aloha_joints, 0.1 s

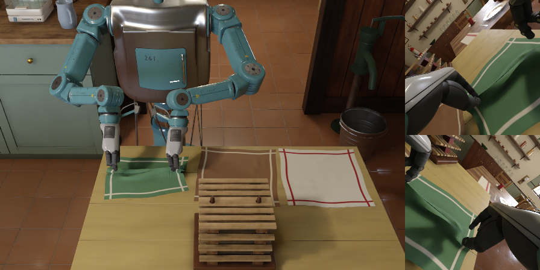R joints 63 22 -51 95 25 -88 50, 608 -120 850, 0 0 -100, 100 -2 0, 13, tips 15 27 124, 15 67 125, 7 43 74. L joints 81 22 -79 89 38 -77 67, 611 70 840, 0 0 -100, -100 3 0, 0, tips 15 -39 125, 16 -56 125, 6 -43 73. Torso joints 228. Base. Camera 1622 161 1779, -78 0 -62, 0 100 0
[1.421, 0.388, -1.381, 1.560, 0.663, -1.340, 1.162, 0.00, 0.015, -0.039, 0.125, 0.016, -0.056, 0.125, 0.006, -0.043, 0.073, 1.102, 0.390, -0.897, 1.660, 0.437, -1.534, 0.871, 0.14, 0.015, 0.027, 0.124, 0.015, 0.067, 0.125, 0.007, 0.043, 0.074, 0.228, 0.000, 0.000, 0.000]

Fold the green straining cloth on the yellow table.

[1.410, 0.383, -1.385, 1.544, 0.654, -1.325, 1.160, 0.00, 0.015, -0.037, 0.125, 0.016, -0.058, 0.126, 0.006, -0.043, 0.073, 1.115, 0.377, -0.895, 1.620, 0.440, -1.515, 0.856, 0.15, 0.015, 0.026, 0.124, 0.015, 0.068, 0.125, 0.007, 0.043, 0.074, 0.228, 0.000, 0.000, 0.000]
